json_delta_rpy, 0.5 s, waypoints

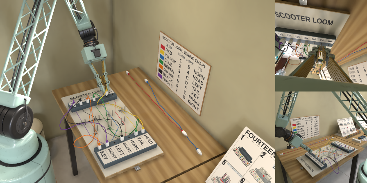R 570 -138 93, -41 -53 -74, 79 -61 0, 12. Camera -566 -784 1029, 75 30 -59, 39 -92 4

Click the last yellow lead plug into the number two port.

{"arm": {"position": {"x": -0.7, "y": 0.0, "z": -4.4}, "rotation": {"roll": -1.9, "pitch": 1.2, "yaw": -0.5}, "grip": 0.00}}
